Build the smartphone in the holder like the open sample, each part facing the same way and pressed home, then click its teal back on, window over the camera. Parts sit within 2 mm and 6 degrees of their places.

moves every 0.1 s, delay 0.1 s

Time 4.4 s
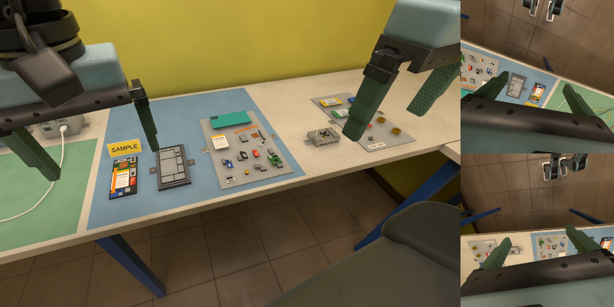C544 R551539305501600500409500459110e621489273 L461549299500600500408500460110e400506252

hold
B500499504
B499498515
B498497529
B498495543
B498493555
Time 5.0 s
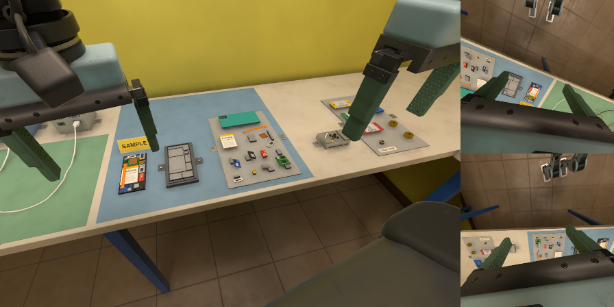C544 R551539305501600500409500459110e622489272 L461549299500600500409500460110e401506254

B497492564
B497491570
B497491573
B497491572
B496491568
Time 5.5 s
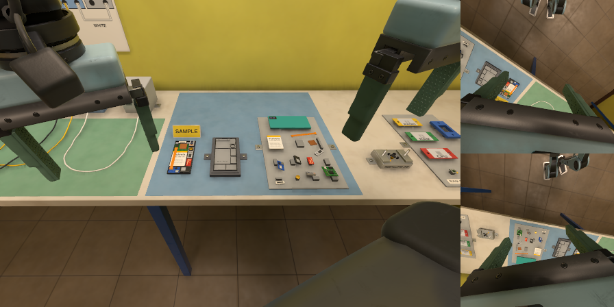C544 R551539305501600499409500459110e622489270 L461549299500600500408500460110e401506255

B497492562
B498493553
B498495540
B498497527
B499499512
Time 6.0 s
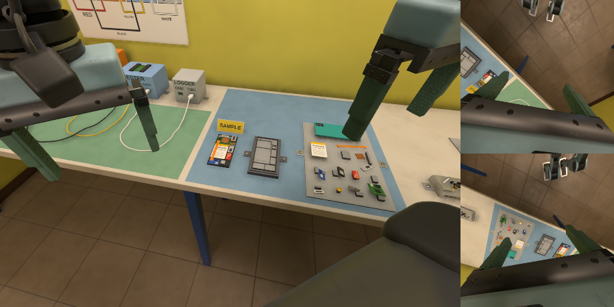C544 R551539305501600499409500459110e621489272 L461549299500600500408500460110e401506253

hold
hold
hold
hold
hold
R505506503499504500460
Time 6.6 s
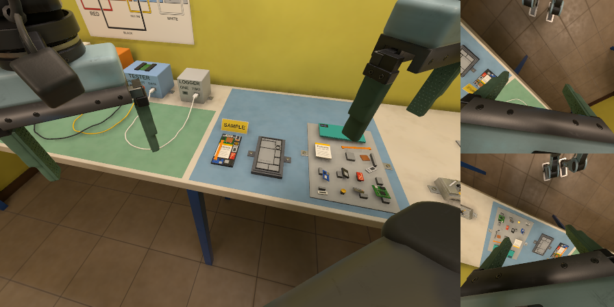C544 R551539305501600500409500459110e621489273 L461549299500600500408500460110e400506252

R513514506497509501460
R524525512497511501460
R533536517497511500460
R538543519497511500467
R539544519497511500500
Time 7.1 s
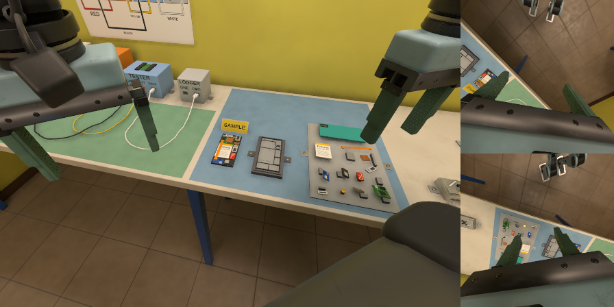C544 R560550309499600495404498473058e628500275 L461549299500600500408500460110e400506252

R534542517497510500500e520549500
R529539515497509499500e510517491
R528537514497509499500e504493485
R531540514497511499500
R533546516497512499500
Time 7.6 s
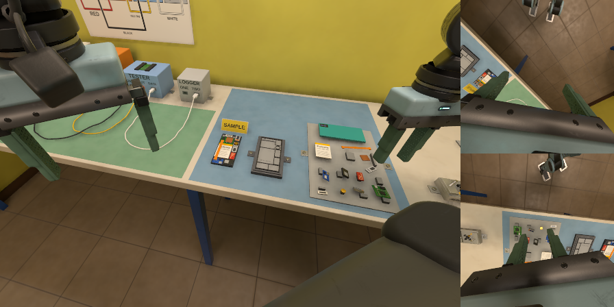C544 R578572318497599489400496491040e637517273 L461549299500600500408500460110e400506252

R533548517497512499500
R530547515497511499500
R525540512497511499500
R519533510497511499500
R513523507497510498500
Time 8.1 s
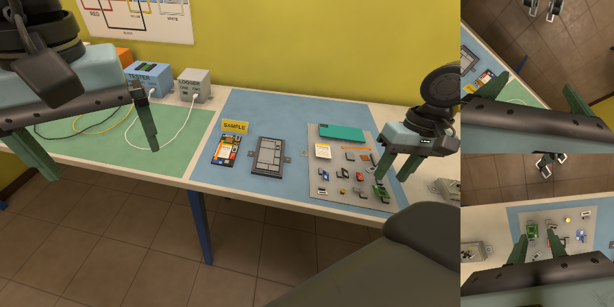C544 R594596325495598483401497513040e638519274 L461549299500600500408500460110e400506252

R508515503497509498500
R503507502498506499500
hold
hold
hold
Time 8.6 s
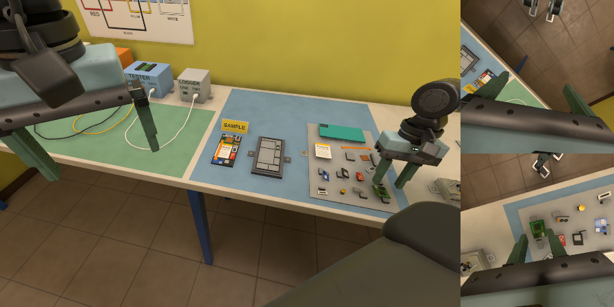C544 R598604328495598479403500526040e638523277 L461549299500600500408500460110e400506252

R499504498
R497508497500500501500
R497511497
R498511498
R500509498
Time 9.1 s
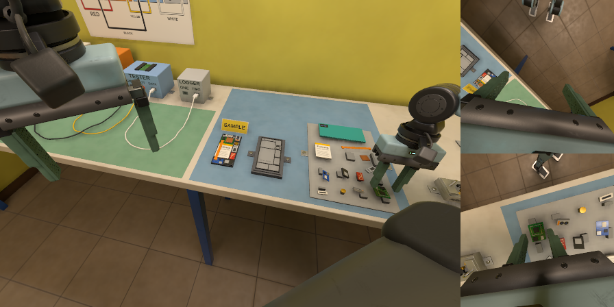C544 R597606327494598479403499526040e638524277 L461549299500600500408500460110e400506252

R500506499
hold
hold
R500500500500500500488
hold
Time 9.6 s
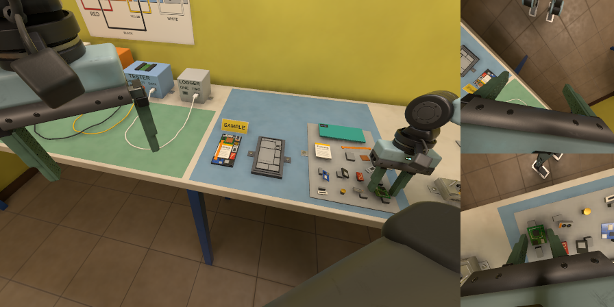C544 R597609326494598479403499526040e638525277 L461549299500600500408500460110e400506252

hold
hold
R500500500500500500496
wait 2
R500497500
R500494501
R500493502
R500493502500499500500
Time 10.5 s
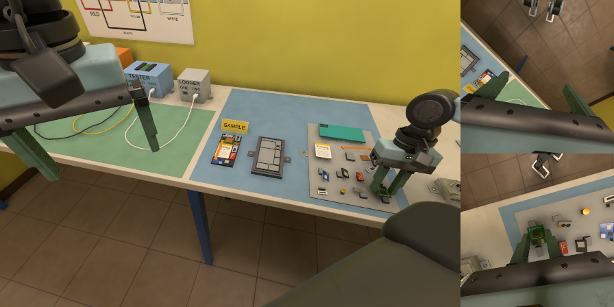C544 R597608326494598479403499526031e638524277 L461549299500600500408500460110e400506252

R495490505501494501500
R486486509502487502500
R472485517504480503500
R461486524505475504500
R458490526504474504500
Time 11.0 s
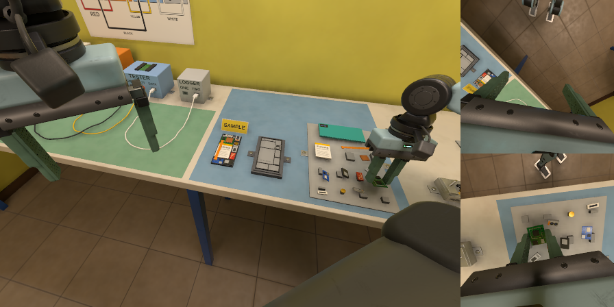C544 R591602331495598482400496508031e637530280 L461549299500600500408500460110e400506252

R458494526504474503500e474570536
R455497528505473502500e464555539
R449498531506470502500e456538542
R447501531506468503500e455520540
R448500532506468502500e458503536
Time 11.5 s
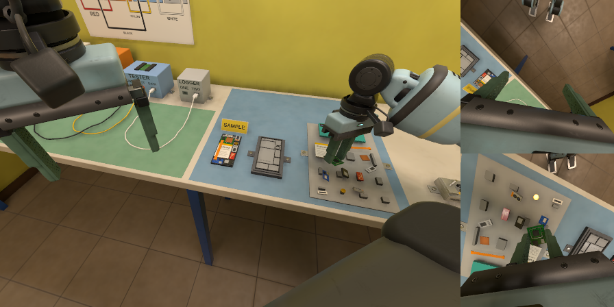C544 R567598346497599488410492457031e622561300 L461549299500600500408500460110e400506252

R450500531505469502500e458495533
R451500530505470501500e458494529
R455503528505471501500
R461507525505472500500
R470510518504476500500
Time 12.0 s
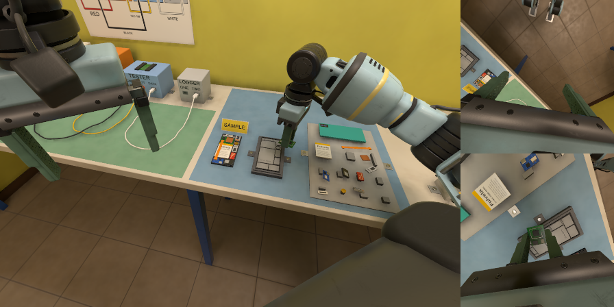C544 R540598363499600496449496414031e599561318 L461549299500600500408500460110e400506252

R481513512503482500500
R491510507502489501500
R497505502
hold
R500501500500500500500
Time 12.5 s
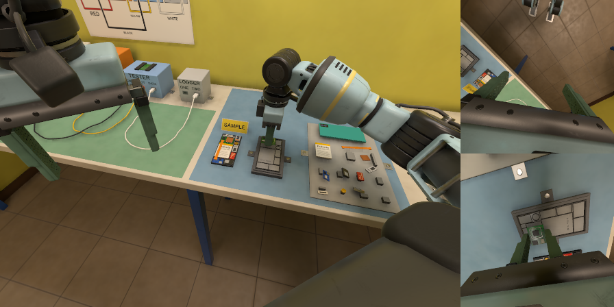C544 R530603369500600500476500403031e589562321 L461549299500600500408500460110e400506252

hold
hold
R501503500
R502507502
R502509503500500499500
R501507501
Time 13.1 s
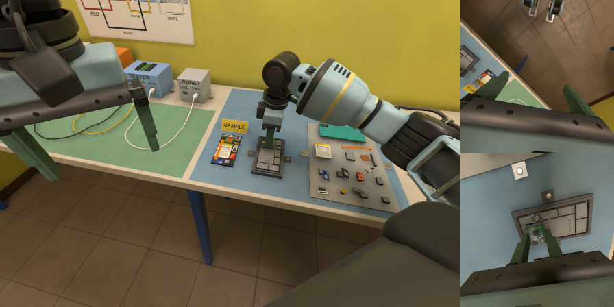C544 R531605370500600500476500403031e589563321 L461549299500600500408500460110e400506252

R500505500
R500503500
hold
R500501500500500500510
R500500500500500500506
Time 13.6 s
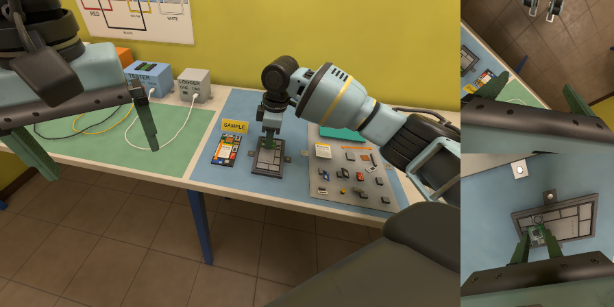C544 R531607370500600500476500403031e589564321 L461549299500600500408500460110e400506252

hold
hold
hold
hold
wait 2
R500498500
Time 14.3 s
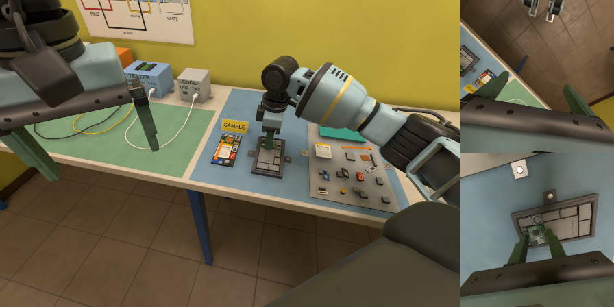C544 R531607370500600500476500403037e589564321 L461549299500600500408500460110e400506252

R500496500
hold
R500499500
R500500500500500500470
hold
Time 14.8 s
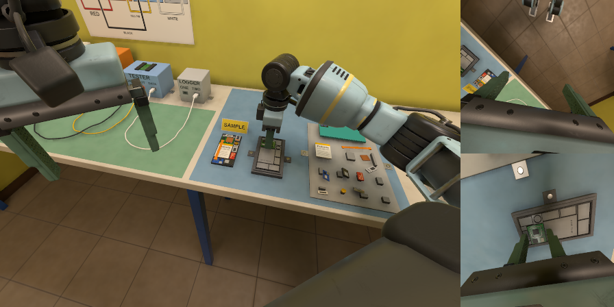C544 R531606370500600500476500403037e589563321 L461549299500600500408500460110e400506252

hold
hold
hold
hold
R500501500
R500504500
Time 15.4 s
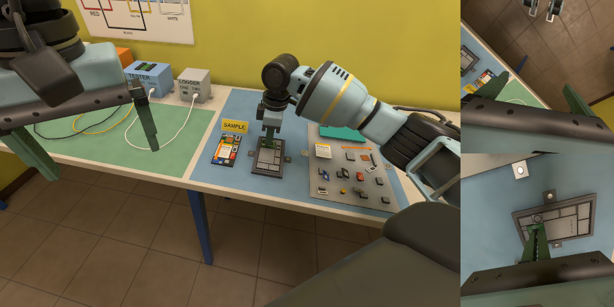C544 R531606370500600500476500403004e589563321 L461549299500600500408500460110e400506252

R500508500
R500511500
R500516500
R500516500
R500516500
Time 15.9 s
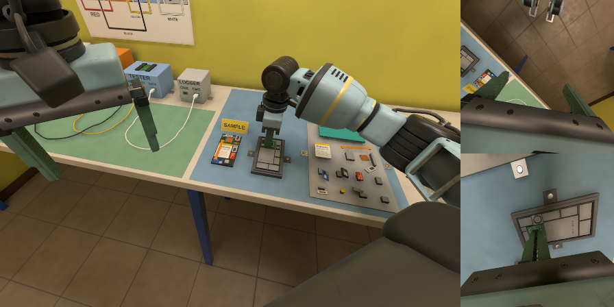C544 R531607371500600501476501403004e589564322 L461549299500600500408500460110e400506253

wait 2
R500504500
R501492499499500500533
R505485495500500504500
R513482489502501507500
R524487481502501509500e542494483
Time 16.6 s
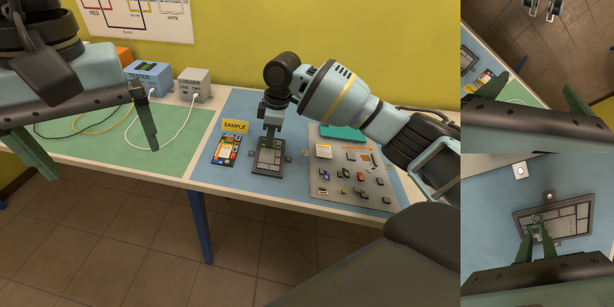C544 R532604369498600500476500403027e591563320 L461549299500600500408500460110e401505251

R531492475502501510500
R536497471502501510500
R538499469502501510500
R539499469502501511500
R538500470501500511500
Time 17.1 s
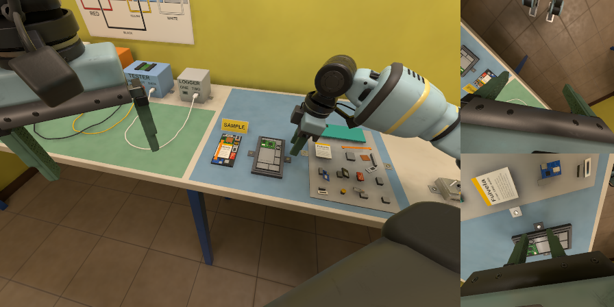C544 R548600355481598505474500403037e618559305 L461549299500600500408500460110e400506252

R536504472501500510500
R532509474501501509500
R523512481501501509500
R515512489502501508500
R507507496501500505500
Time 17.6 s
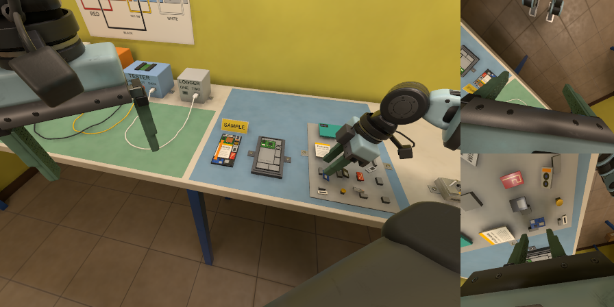C544 R565603341463593508473498404037e638537282 L461549299500600500408500460110e400506252

R502502499
hold
hold
R499503500499500498500
R498507500499500496500
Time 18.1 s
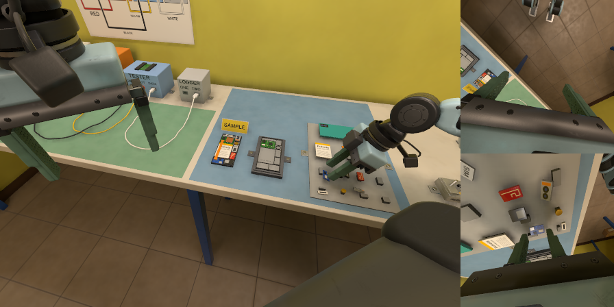C544 R567605339459591509473498404037e639534279 L461549299500600500408500460110e400506252

R497509501
R496508500
R497506500
R498504500
hold
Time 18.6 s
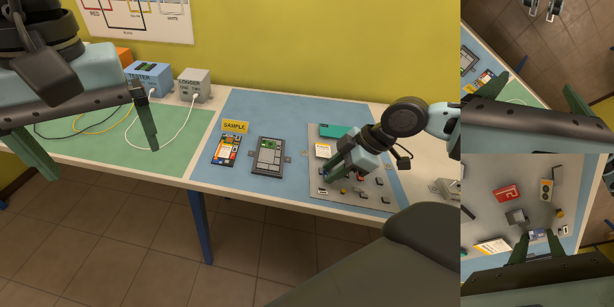C544 R566609340462592508473498404037e638537281 L461549299500600500408500460110e400506252

hold
R500501500500500500489
hold
hold
hold
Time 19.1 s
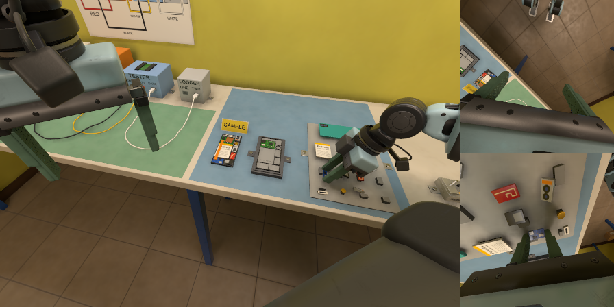C544 R566609340462592509473498404030e638538281 L461549299500600500408500460110e400506252

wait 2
R501498500
R502495500
R502493500
R501493500499501500500
R495490501497506499500
R486487503494513497500
